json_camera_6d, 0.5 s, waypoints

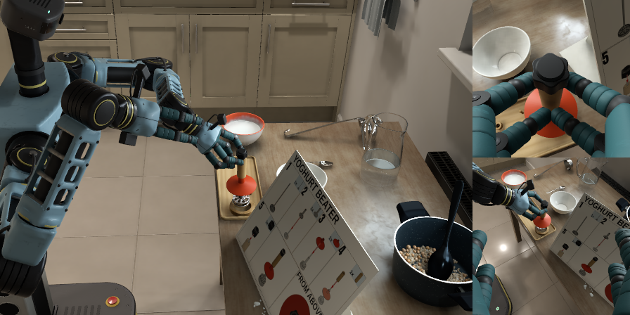R -135 -65 1062, 44 8 89, 87 22 -45, 112, tips 19 -66 131, 19 66 131, -19 66 131, -19 -66 131. L 0 7 1454, 75 60 28, -25 65 -71, 18, tips 19 16 131, 19 -18 131, -19 -7 128, -19 7 128. Base. Camera 1778, 3 -82 -58
{"right": {"position": [-0.135, -0.065, 1.062], "rotation": [0.230, -0.973, -0.022, 0.866, 0.215, -0.451], "gripper": 0.112, "thumb": [0.019, -0.066, 0.131], "index": [0.019, 0.066, 0.131], "middle": [-0.019, 0.066, 0.131], "ring": [-0.019, -0.066, 0.131]}, "left": {"position": [0.000, 0.007, 1.454], "rotation": [0.613, -0.461, -0.642, -0.254, 0.654, -0.713], "gripper": 0.018, "thumb": [0.019, 0.016, 0.131], "index": [0.019, -0.018, 0.131], "middle": [-0.019, -0.007, 0.128], "ring": [-0.019, 0.007, 0.128]}, "base": [0.000, 0.000, 0.000]}

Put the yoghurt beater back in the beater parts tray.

{"right": {"position": [-0.135, -0.065, 1.062], "rotation": [0.230, -0.973, -0.021, 0.866, 0.214, -0.451], "gripper": 0.112, "thumb": [0.019, -0.066, 0.131], "index": [0.019, 0.066, 0.131], "middle": [-0.019, 0.066, 0.131], "ring": [-0.019, -0.066, 0.131]}, "left": {"position": [0.005, 0.012, 1.455], "rotation": [0.604, -0.459, -0.651, -0.253, 0.665, -0.703], "gripper": 0.003, "thumb": [0.019, 0.008, 0.128], "index": [0.018, -0.005, 0.126], "middle": [-0.019, -0.004, 0.127], "ring": [-0.019, 0.005, 0.127]}, "base": [0.000, 0.000, 0.000]}
